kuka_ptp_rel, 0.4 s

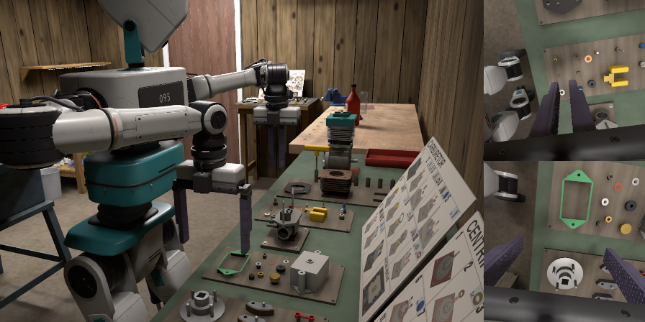R joints 98 54 -97 121 -86 87 -25, 385 -215 97, 0 0 -100, 100 2 0, 128. L joints 102 52 -92 119 -81 92 -21, 389 202 147, 1 -1 -100, 100 2 1, 15. Torso joints 387. Base. Camera 732 -864 480, -38 88 -28, 92 39 -3

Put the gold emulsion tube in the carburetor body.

R: PTP_REL {A1 0.01, A2 -0.01, A3 0.00, A4 0.05, A5 -0.02, A6 0.00, A7 0.06}
L: PTP_REL {A1 -6.89, A2 5.76, A3 -3.60, A4 4.31, A5 -8.51, A6 -5.53, A7 -1.67}
